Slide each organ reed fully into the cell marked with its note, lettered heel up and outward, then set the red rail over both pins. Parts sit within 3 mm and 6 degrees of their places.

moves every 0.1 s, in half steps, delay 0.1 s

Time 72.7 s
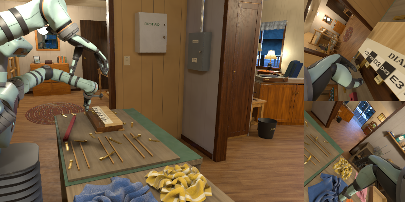C513 R451528437499600500592500540081t513490603i518589604m503590605e377519391 L388618655484598492544500410014t513480604i512442606m505464561e333551629

L525496510
L517496509
L509498505
hold
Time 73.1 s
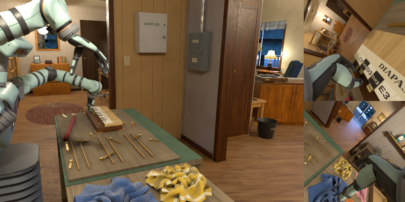C513 R451528437499600500592500540081t513490603i518589604m503590605e377519391 L393618658484598492544500410014t513480604i512442606m505464562e339553628

L500494500
L496484499
L490470500
L486448510502498498500
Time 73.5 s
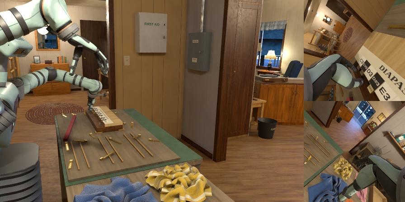C513 R451528437499600500592500540081t513490603i518589604m503590605e377519391 L392615658484598492544500410014t513480604i512442606m505464562e338552628

L482432524503498496500
L477434547503496492500
L469448570506494489500
L463478585508494487500
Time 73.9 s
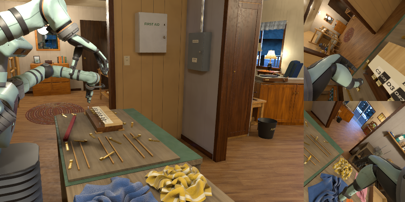C513 R451528437499600500592500540081t513490603i518589604m503590605e377519391 L389604666489599494546500411014t513480604i512442606m505464562e334548628

L460510589508494485500
L468544576508496487500
L477570555507498491500e499524504
L485574532505498495500
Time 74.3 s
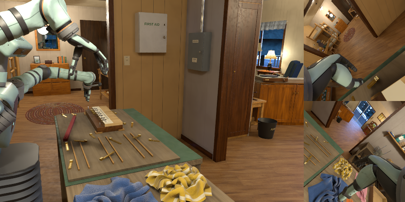C513 R451528437500600500592500540081t513490603i518589604m503590605e377519391 L381611685499600499550500413014t513480604i512442606m505463562e328552630

L492564515
L495538505502500498500
hold
hold
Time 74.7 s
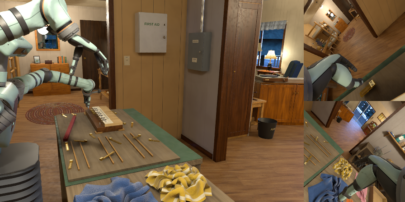C513 R451528437499600500592500540081t513490603i518589604m503590605e377519391 L381620687500600500551500414014t513480604i512442606m505463562e329556630

hold
L512504488500502500500i501503499
L528510478500504500500t500496499i501507498m500500499
L530516478500504500500t500499501i500502500m500500501
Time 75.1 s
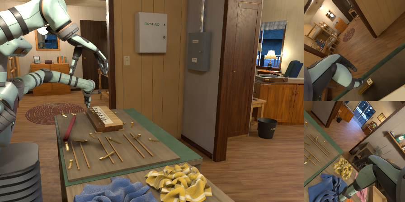C513 R451528437500600500592500540081t513490603i518589604m503590605e377519391 L383622685500600500549500413012t513479604i513445605m505463562e331556630

L525520482t500499500i500501500m500500501
L514518488500502500500t500496499i500504499m500500499
L503514494t500499500i499500500m500499500
L498506498i500498500m500499500
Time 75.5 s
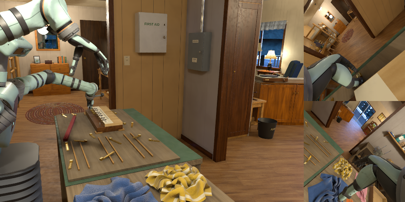C513 R452528437499600500592500540081t513490603i518589604m503590605e377519391 L387626682500600500548500412008t513476604i513448605m505464562e334558630

Lm500500501
L498498500
hold
Lt500497500i500501500
L498498498t500495500i500503500
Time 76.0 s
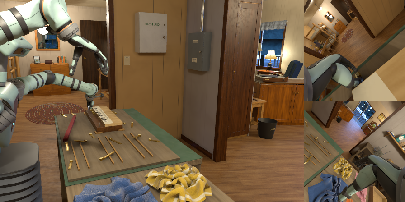C513 R451528437499600500592500540081t513490603i518589604m503590605e377519391 L387627683500600500548500412011t513477604i513445605m505463563e334559630

L498500498t500495500
Lt500495500i500503500
L498498500t500496500i500503500
Lt500495500i500503500
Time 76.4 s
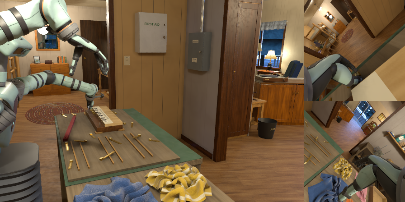C513 R451528437500600500592500540081t513490603i518589604m503590605e377519391 L387627682500600500548500412004t513472605i513448605m505463563e335559630

Lt500495500i500504501
Lt500497499i500499500
L498498500t500495498i500503499m500500499
L498486500i500503498m500500497
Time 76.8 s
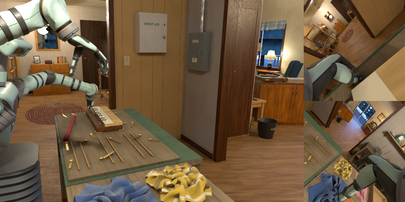C513 R451528437499600500592500540081t513490603i518589604m503590605e377519391 L387627682500600500548500412002t513471605i513449606m505463563e335559630

L498468498t500494498i501506498
L499452496500502498500t500495499m500500497
L500442490500508498500
L504438472500522500500m500500497
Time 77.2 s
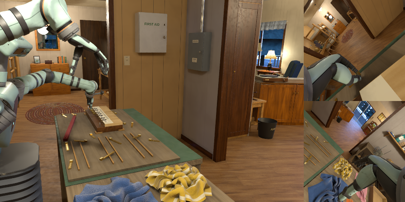C513 R451528437499600500592500540081t513490603i518589604m503590605e377519391 L387620682500600500546500411001t513470604i513449605m505463559e333556630

L511438455500538500500
L513448439500552500500
L515460429500562500500
L518474424500568498500
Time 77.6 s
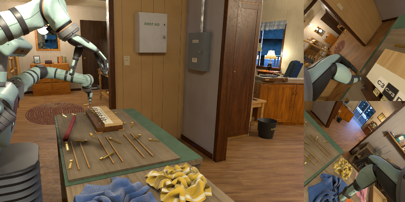C513 R451528437499600500592500540081t513490603i518589604m503590605e377519391 L390609672500600501516501401001t513470605i513449605m505463557e323550630

L520488422498570498500
L520494422498570500500
L518494422498570500500
L518494422496568497500
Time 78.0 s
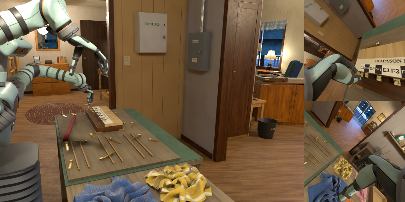C513 R451528437499600500592500540081t513490603i518589604m503590605e377519391 L395606653501600500459501409001t513470605i513449605m505463557e311547628

L520496422496568497500
L520496422498570500500
L520496422498570500500
L518498422496570499500
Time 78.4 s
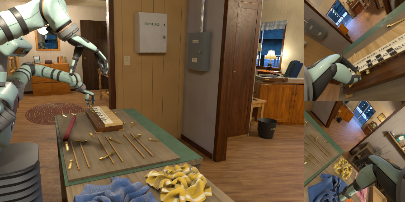C513 R451528437499600500592500540081t513490603i518589604m503590605e377519391 L399605638501600499423500436001t513470605i513449605m505463557e307546628

L518498422496570499500
L520498422496570497500
L520500422496570497500e522500503
L520502422498570500500
